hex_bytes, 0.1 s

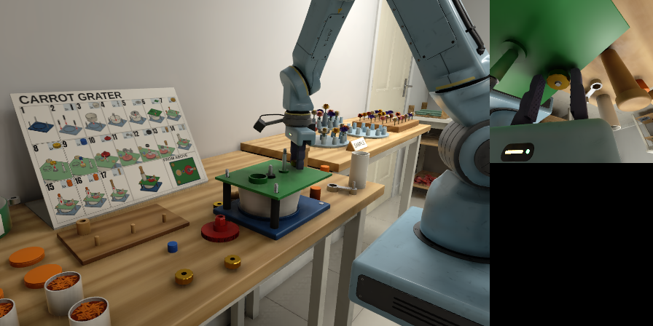R 129 222 807, 0 100 1, -17 -1 99, 37. Camera 328, 0 28 96, 100 -2 0

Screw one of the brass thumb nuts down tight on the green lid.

82F7F48028098095537C4
